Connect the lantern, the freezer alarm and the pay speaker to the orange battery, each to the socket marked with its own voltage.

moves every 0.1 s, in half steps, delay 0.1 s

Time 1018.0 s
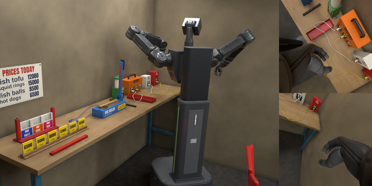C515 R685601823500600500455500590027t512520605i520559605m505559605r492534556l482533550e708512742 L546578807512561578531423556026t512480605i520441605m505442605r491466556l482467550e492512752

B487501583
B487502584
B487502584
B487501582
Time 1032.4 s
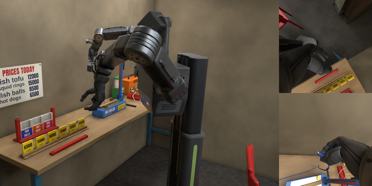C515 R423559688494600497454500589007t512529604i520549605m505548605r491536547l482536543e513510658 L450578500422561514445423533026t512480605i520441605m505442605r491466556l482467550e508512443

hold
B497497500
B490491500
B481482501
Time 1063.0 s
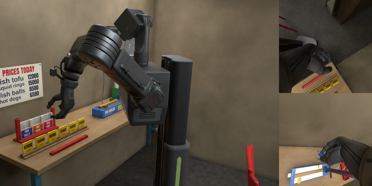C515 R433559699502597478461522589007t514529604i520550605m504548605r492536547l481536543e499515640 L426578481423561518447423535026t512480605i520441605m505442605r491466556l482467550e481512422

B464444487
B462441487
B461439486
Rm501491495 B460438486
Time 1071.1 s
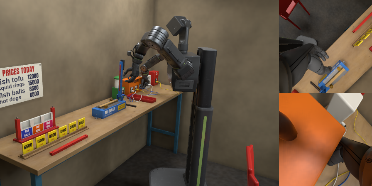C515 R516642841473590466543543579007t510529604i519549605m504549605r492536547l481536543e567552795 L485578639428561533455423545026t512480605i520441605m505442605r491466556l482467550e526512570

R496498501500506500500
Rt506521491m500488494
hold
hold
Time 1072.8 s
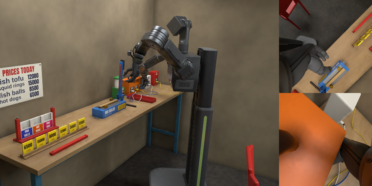C515 R515641841472590467550543575007t510529604i520548605m504549605r492536547l481536543e566555795 L486577639428561533455423545026t512480605i520441605m505442605r491466556l482467550e526512570

R502498496503488503500t507516494i498492497m500491496
Rt501506499i499497499m500497499
Rt498500500i500501500m500501500
Rt498499500m500502500
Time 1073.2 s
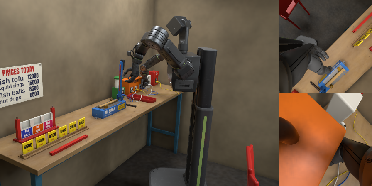C515 R515641841473590466545543579010t511528605i520550605m504549605r492536547l481536543e567553795 L485578639428561533455423545026t512480605i520441605m505442605r491466556l482467550e526512570

R500498497500498500500t499499500i500501500m500503500
Rt500498500i500502500m500503500
Rt500495499i500505500m500505500r500499501l500499501
Rt501496500i500506500r500498503l501498504
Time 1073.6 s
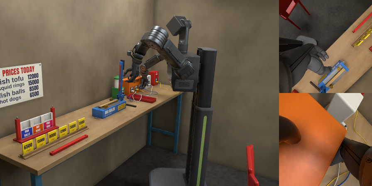C515 R515641841473590466544543579014t510526605i520552605m504552605r492536547l481536543e567553795 L485578639428561533455423545026t512480605i520441605m505442605r491466556l482467550e526512570

Rt502497500m501503500r500499505l500499503
Rt502499500i500501500m501501500r500499504l501499504
Ri500499500l500499503
R504500496503494503500r500500502l500499503
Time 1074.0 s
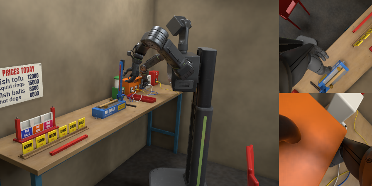C515 R515641841473590466544543579021t512523605i520557605m505556605r492534552l482533547e567553795 L485578639428561533455423545026t512480605i520441605m505442605r491466556l482467550e526512570

R509500495504490504500r500500502l500499502
R510502493504484504500
R512502492505484506500r500500502l501500501
R513504491505482506500
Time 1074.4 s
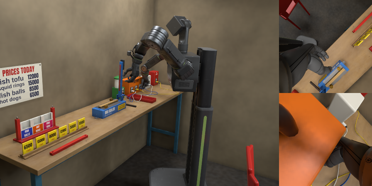C515 R516642840473590466538542582021t512523604i520556605m505556605r492534554l482532549e568551794 L485578639428561533455423545026t512480605i520441605m505442605r491466556l482467550e526512570

R513502494505484506500
R509500495
hold
hold
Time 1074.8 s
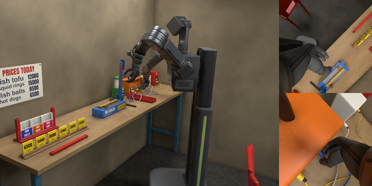C515 R517643839473590466530541586021t512523604i520556605m505556605r492534555l482533550e569548794 L485578639428561533455423545026t512480605i520441605m505442605r491466556l482467550e526512570

Rt501503500i500498500m500497500
Rt501505500i500496500m500495500
Rm500495500
Rt500504500i500496500m500495500
Rt500504500i500496500m500495500
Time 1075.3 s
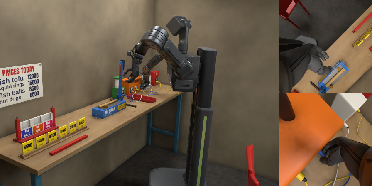C515 R517643839473590466530541586012t513527605i520552605m505550605r492534555l482533550e569548794 L485578639428561533455423545026t512480605i520441605m505442605r491466556l482467550e526512570

Rt500502500i500497500m500495500
Rt500499500i500501500m500495500
Rm500495500
Rt500507498i499496499m500498499
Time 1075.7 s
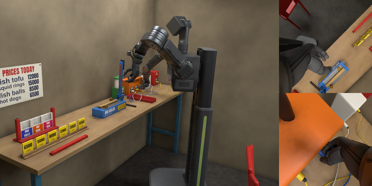C515 R517643839473590466530541586010t513527605i520552606m505546606r492534555l482533550e569548794 L485578639428561533455423545026t512480605i520441605m505442605r491466556l482467550e526512570

R503498497t501516495i499492498m500496497r500500498l500500498
Rt502523491i498489496m500493495
Ri498489496m499492495r500500497
Rt503520492l501500498
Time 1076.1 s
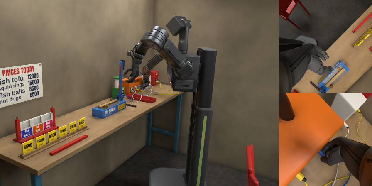C515 R518643839473590466530541586005t512530604i520550605m506545605r492534553l482533548e569548794 L485578639428561533455423545026t512480605i520441605m505442605r491466556l482467550e526512570

R497496500t503517494i499491497m499493496r500500498
R496496501t502514495i499492497m500495497r500500498l501500498
R491494502r500500498l500500498
R490494504t503516494i498491497m500494497r500500498l500500498
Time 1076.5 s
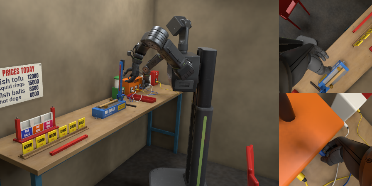C515 R517643839473590466530541586005t511530604i520551605m505545605r492534551l483533546e569548794 L485578639428561533455423545026t512480605i520441605m505442605r491466556l482467550e526512570

R489494502t504518493i498490497m500492496r500500498l500500498
R486494502t504520492i499489496m500491496
R484496503i499489496r500501498l500501499
R483496505
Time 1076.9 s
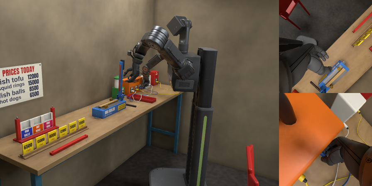C515 R517642840474590466531541586005t511530604i520550605m506545605r492534549l483533544e568549794 L486577639428561533455423545026t512480605i520441605m505442605r491466556l482467550e526512570

R484496503500498503500
hold
Rr499501499l500501499
hold
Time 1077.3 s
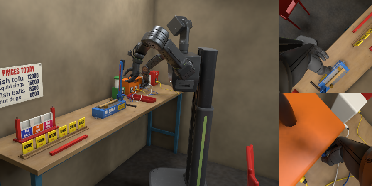C515 R517642840474590465530542586005t510530604i520550605m506545605r492534548l482534544e568550794 L486577639428561533455423545026t512480605i520441605m505442605r491466556l482467550e526512570

hold
R483494499
R482492500
hold
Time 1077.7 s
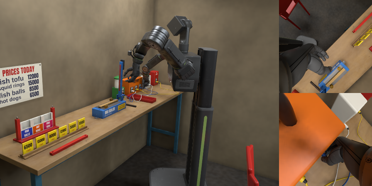C515 R517642840474590465530542586005t510530604i520550605m506545605r491535547l482535543e568550794 L486577639428561533455423545026t512480605i520441605m505442605r491466556l482467550e526512570

R481494503
R480496502
R479498500
hold
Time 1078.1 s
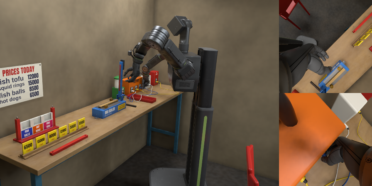C515 R517642840474590465530542586005t510530604i520550605m505544605r491535547l482535543e568550794 L486577639428561533455423545026t512480605i520441605m505442605r491466556l482467550e526512570

R477494499
R483492499
R486488499
R486488502
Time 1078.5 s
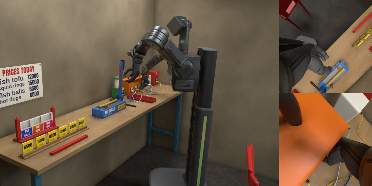C515 R516643840474590465530542586005t511531604i520551605m506545605r491535547l482535543e568551794 L486577639428561533455423545026t512480605i520441605m505442605r491466556l482467550e526512570

hold
hold
R484490503
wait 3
R487486506
R488484508
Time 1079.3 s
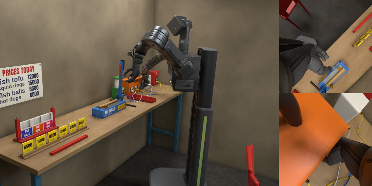C515 R515643840474590465530542586005t511531604i520551605m506545605r491535547l482535543e568551794 L486577639428561533455423545026t512480605i520441605m505442605r491466556l482467550e526512570

R490486509
R490488509
R488492508
R488494505
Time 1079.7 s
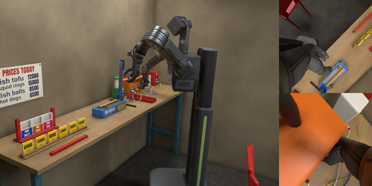C515 R516643840474590465530542586005t510530604i520551605m506545605r491535547l482535543e568551794 L486577639428561533455423545026t512480605i520441605m505442605r491466556l482467550e526512570

R489494502
R489492499
R490490498
R490488498
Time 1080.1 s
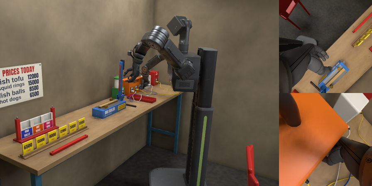C515 R516643840474590465530542586005t510530604i520551605m506545605r491535547l482535543e568551794 L486577639428561533455423545026t512480605i520441605m505442605r491466556l482467550e526512570

R492486500
R494486503
R496488501
R499492501
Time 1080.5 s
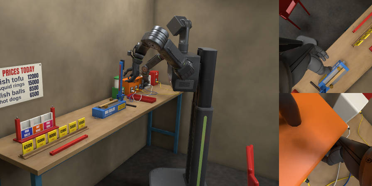C515 R516642840474590465530542586005t511530604i520551605m506545605r491535547l482535543e568550794 L486577639428561533455423545026t512480605i520441605m505442605r491466556l482467550e526512570

R500494500
R501494499
hold
hold
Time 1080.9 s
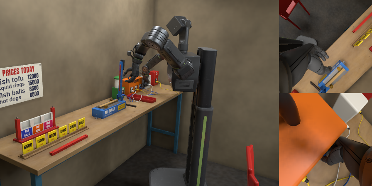C515 R516642840474590465530542586005t511531604i520551605m506545605r491535547l482535543e568549794 L485578639428561533455423545026t512480605i520441605m505442605r491466556l482467550e526512570

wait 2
R501494499
R504494496
hold
R507494496
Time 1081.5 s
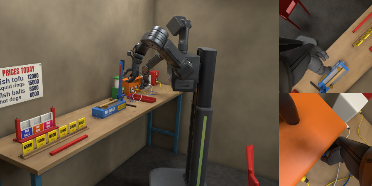C515 R516642840473590465530542586005t512531604i520551605m506545605r491535547l482535543e568549794 L485578639428561533455423545026t512480605i520441605m505442605r491466556l482467550e526512570

R503496497
R501496499
hold
hold
